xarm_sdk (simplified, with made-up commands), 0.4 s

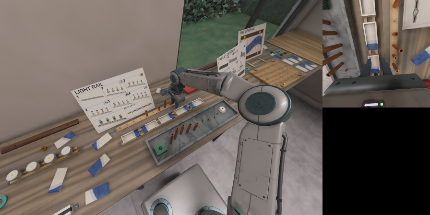R 257 560 126, -1 -1 -100, 0 100 -1, 29. Base. Head 60 54. Camera -40 214 717, 29 51 -81, 87 -50 0
arm.set_servo_cartesian([257.4, 560.1, 126.3, -179.1, -0.4, 179.9])
arm.set_gripper_position(220)
base.move(0.0, 0.0, 0.0)
head.move(60.2, 54.4)

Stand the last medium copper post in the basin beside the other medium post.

arm.set_servo_cartesian([237.5, 636.4, 118.5, -179.4, 0.3, 180.0])
